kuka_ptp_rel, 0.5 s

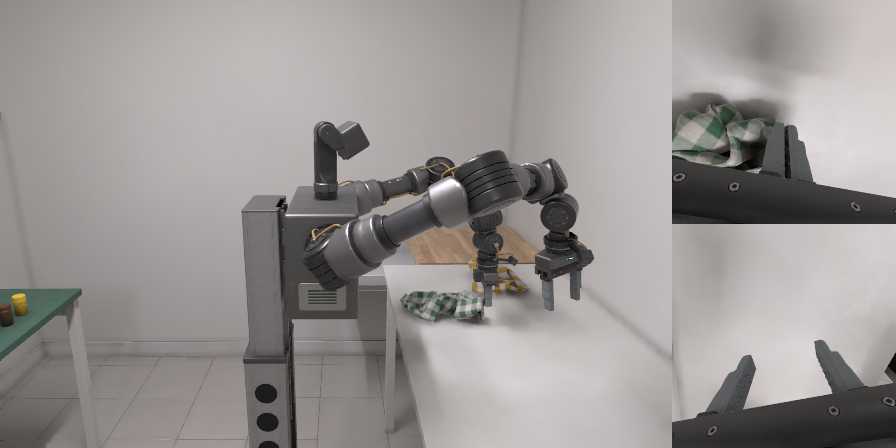R joints 126 25 -121 90 -71 26 37, 595 -239 1132, 14 2 -99, -90 -42 -14, 69. L joints 105 24 -124 96 -60 7 -24, 565 222 921, 7 0 -100, -8 -100 0, 2. Torso joints 748. Base. Camera 104 -1325 1609, -2 96 -26, 100 2 -1

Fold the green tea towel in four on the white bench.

R: PTP_REL {A1 -0.11, A2 0.12, A3 0.00, A4 0.16, A5 0.10, A6 -0.17, A7 0.08}
L: PTP_REL {A1 11.76, A2 4.09, A3 4.28, A4 14.54, A5 -4.63, A6 -5.16, A7 9.74}
L: GRIP(5.6)
SET_torso({t1 1.3})
